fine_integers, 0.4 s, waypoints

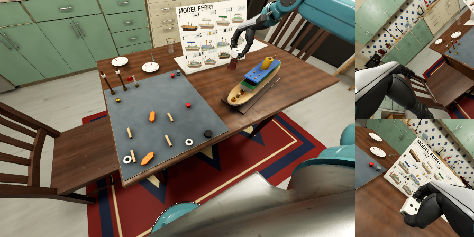R 584 -504 170, 0 0 -100, 100 -10 0, 39, tips 15 20 124, 24 74 125, 6 74 125. L 417 380 400, 0 0 -100, -100 0 0, 96, tips 15 12 123, 21 -106 124, 4 -106 125. Base. Head -26 54. Camera 202 -32 439, 52 -25 -81, -43 -90 0
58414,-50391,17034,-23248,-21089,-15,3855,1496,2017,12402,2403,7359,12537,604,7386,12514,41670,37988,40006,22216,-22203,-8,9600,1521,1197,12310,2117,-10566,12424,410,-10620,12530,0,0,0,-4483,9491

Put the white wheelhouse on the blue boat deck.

50962,-63939,20503,-19111,-25010,53,2406,1706,3891,11961,2289,6264,12324,565,6391,12220,41645,37976,40040,22223,-22204,-16,9600,1521,1197,12310,2118,-10566,12424,410,-10620,12529,-7,-13,-2,-4461,9496
